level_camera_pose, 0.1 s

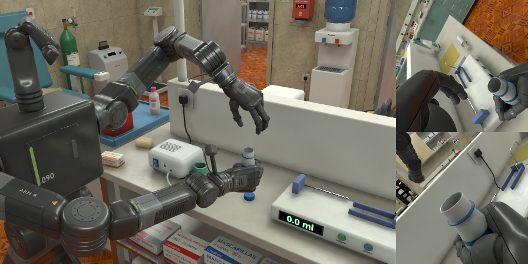R 134 558 981, 20 19 96, 98 0 -21, 0, tips 15 49 118, 20 55 124, 4 50 122, -12 50 121, -28 54 109. L 133 436 982, 22 95 23, -73 1 68, 52, tips 14 -13 124, 23 -80 125, 6 -80 125, -10 -41 66, -21 -39 60. Camera 750, -1 42 91, 100 3 0
R534640495520519596598500479000t500500500i500500500m500500500r500500500l500500500 L533609496522595523427501568052t500500500i500500500m500500500r500500500l500500500

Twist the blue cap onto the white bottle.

Rt504518491i500484493m500496498r500498499l500501500 L535620504514598515424501565052m500499500r500500499
